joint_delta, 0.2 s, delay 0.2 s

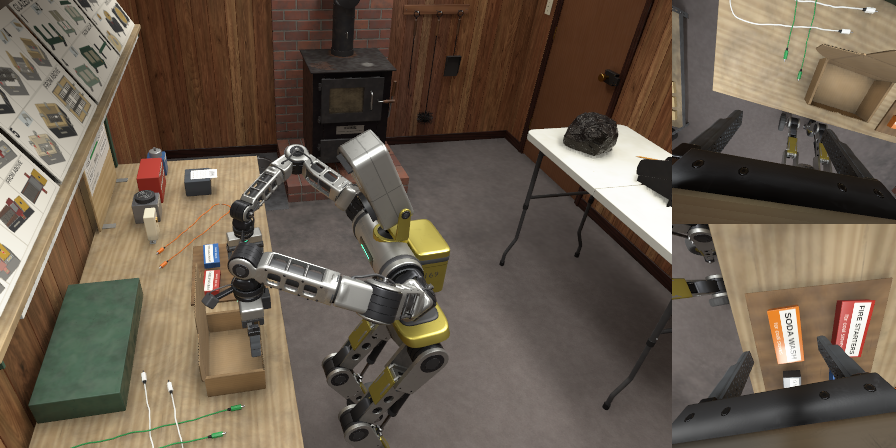R joints 120 52 -125 103 -75 75 -49, 441 -265 103, 0 0 -100, 100 6 0, 89. L joints 139 36 -124 69 -54 103 -155, 482 280 341, 0 0 -100, 0 -100 0, 110. Torso joints 359. Base. Camera 541 1101 1214, -24 -78 -57, -96 27 3

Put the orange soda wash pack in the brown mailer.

R462515520490473498531500 B500500500
